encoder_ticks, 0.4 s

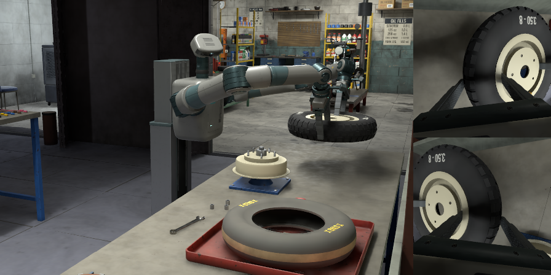R joints 114 36 -106 81 -54 74 -136, 690 -155 974, 2 41 -91, -5 -91 -41, 108. L joints 98 32 -79 75 -69 89 -135, 702 131 973, -2 -41 -91, -3 -91 41, 106. Torso joints 543. Base. Camera 1076 -2225 1354, -40 89 -20, 91 41 0
3342,2459,842,2975,1431,2889,496,108,3167,2411,1144,2906,1258,3066,511,106,543,0,0,2048

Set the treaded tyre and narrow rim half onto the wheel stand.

3412,2610,831,3103,1429,2929,525,68,3195,2343,1155,2980,1269,3048,617,66,544,0,0,2048
